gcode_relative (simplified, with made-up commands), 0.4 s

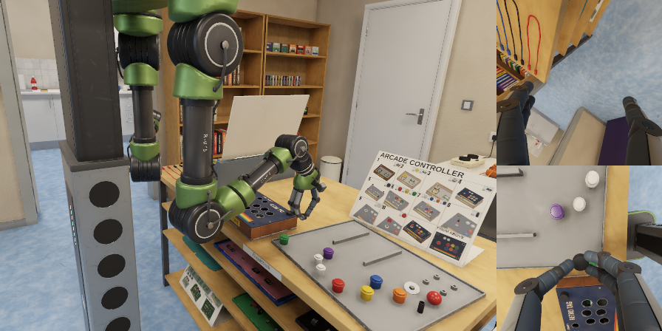R 447 -192 932, 0 -1 -100, -100 6 0, 14, tips 0 -16 144, 12 15 146, -12 15 146. L 165 595 941, 16 53 -83, -85 -36 -39, 126, tips 0 75 145, 12 -74 147, -12 -74 147. Base. Camera -236 -837 1366, 55 78 -29, 82 -57 4

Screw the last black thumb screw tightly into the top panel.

T1 G91 G1 X-49.6 Y74.9 Z-0.3 A0.0 B-0.1 C10.8 S0.1
